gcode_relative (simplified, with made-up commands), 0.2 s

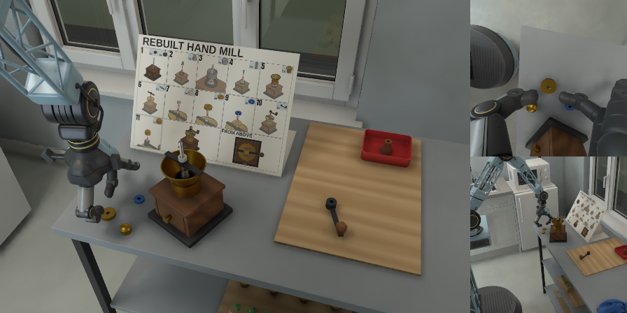R 631 183 39, 0 1 -100, 98 17 0, 35, tips 0 -30 158, 30 122 159, 0 28 160, -30 122 159. Base. Camera 107 -351 769, 70 28 -66, 35 -94 -3

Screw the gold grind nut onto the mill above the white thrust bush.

G91 G1 X0.4 Y1.1 Z-12.2 A0.0 B0.0 C0.0 S34.6
